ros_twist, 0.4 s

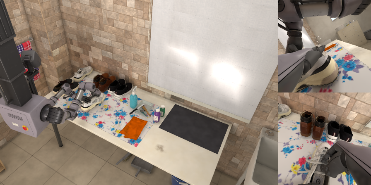R 663 -136 843, -8 32 -95, 90 -39 -21, 0, tips 15 41 123, 21 52 123, 5 43 64, -12 41 57, -27 39 52. L 551 -62 788, -14 -48 -87, -3 88 -48, 29, tips 56 -103 74, 30 -142 98, 5 -153 102, -20 -145 97, -44 -122 85. Base. Camera -801 -1124 2333, 73 25 -64, 35 -94 2

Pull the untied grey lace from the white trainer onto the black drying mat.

right_twist: {linear: {x: 0.011, y: 0.008, z: 0.077}, angular: {x: 0.06, y: -0.01, z: 0.06}}
right_gripper: {position: 0.000}
right_thumb: {thumb_x: 0.000, thumb_y: 0.000, thumb_z: 0.000}
right_index: {index_x: 0.000, index_y: 0.000, index_z: 0.000}
right_middle: {middle_x: 0.000, middle_y: 0.002, middle_z: -0.002}
right_ring: {ring_x: 0.000, ring_y: 0.002, ring_z: -0.002}
right_little: {little_x: -0.001, little_y: 0.002, little_z: -0.002}
left_twist: {linear: {x: 0.000, y: 0.000, z: 0.000}, angular: {x: 0.00, y: 0.00, z: 0.00}}
left_gripper: {position: 0.015}
left_thumb: {thumb_x: 0.000, thumb_y: 0.000, thumb_z: 0.000}
left_index: {index_x: -0.001, index_y: 0.002, index_z: 0.003}
left_middle: {middle_x: 0.000, middle_y: 0.000, middle_z: 0.000}
left_ring: {ring_x: 0.000, ring_y: 0.000, ring_z: 0.000}
left_little: {little_x: 0.001, little_y: 0.002, little_z: 0.002}
cmd_vel: {linear: {x: 0.000, y: 0.000}, angular: {z: 0.000}}
